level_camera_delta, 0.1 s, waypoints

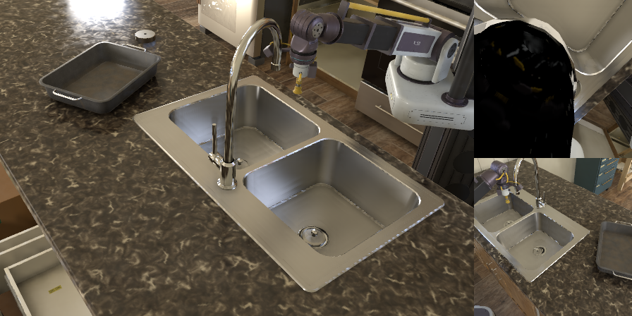R 201 698 1185, 0 100 0, 11 0 99, 40. Camera 1056, 3 62 78, 100 -5 0

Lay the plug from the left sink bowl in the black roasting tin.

R533512477500479500500
